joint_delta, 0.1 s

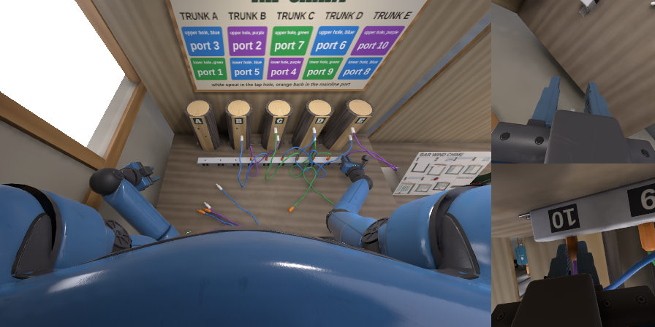R joints 48 17 55 65 -37 99, 562 -571 918, 86 -14 -49, 16 99 0, 14. L joints 42 -8 140 19 -108 -90, 373 381 1119, 49 1 -87, -74 -53 -42, 36. Torso joints 831. Base. Head 0 62. Camera 96 -1 1738, 47 0 -88, 0 -100 0

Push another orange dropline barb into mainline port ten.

R500498506492497509516 L502499500501501499500 B500500500
